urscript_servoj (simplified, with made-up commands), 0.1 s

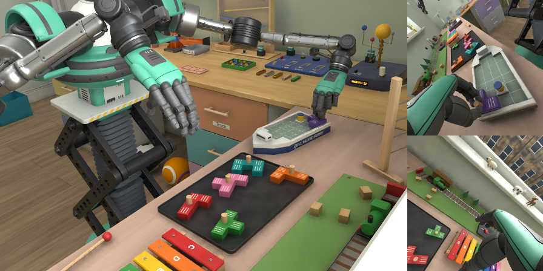R joints 79 55 -50 114 -120 93 -133, 525 -208 290, 0 0 -100, 100 0 0, 96, tips 15 -12 123, 21 106 124, 4 106 125, -13 107 122, -28 104 102. L joints 65 47 -44 41 100 -97 -102, 534 408 64, -1 -5 -100, 0 100 -5, 6, tips 15 -36 124, 23 -58 125, 6 -55 125, -11 -43 56, -22 -42 51. Torso joints 243. Base. Camera 1032 -653 591, -62 64 -46, 75 66 -8
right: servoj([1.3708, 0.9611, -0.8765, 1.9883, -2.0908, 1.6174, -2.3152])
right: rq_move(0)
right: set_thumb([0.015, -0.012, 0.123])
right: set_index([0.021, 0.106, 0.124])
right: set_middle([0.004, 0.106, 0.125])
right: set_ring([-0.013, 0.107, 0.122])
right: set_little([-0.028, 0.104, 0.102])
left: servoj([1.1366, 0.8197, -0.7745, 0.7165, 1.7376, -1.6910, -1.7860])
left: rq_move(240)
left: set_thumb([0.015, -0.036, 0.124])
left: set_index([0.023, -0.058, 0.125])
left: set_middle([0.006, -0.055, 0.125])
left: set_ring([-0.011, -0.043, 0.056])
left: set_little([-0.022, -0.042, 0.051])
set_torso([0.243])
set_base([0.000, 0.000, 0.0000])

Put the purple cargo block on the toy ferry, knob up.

left: servoj([1.1294, 0.8166, -0.7727, 0.7077, 1.7368, -1.6819, -1.7901])
left: rq_move(255)
left: set_thumb([0.015, -0.045, 0.121])
left: set_index([0.022, -0.053, 0.123])
left: set_middle([0.005, -0.050, 0.122])
left: set_ring([-0.011, -0.044, 0.055])
left: set_little([-0.021, -0.041, 0.051])
set_base([0.000, 0.000, -0.0002])
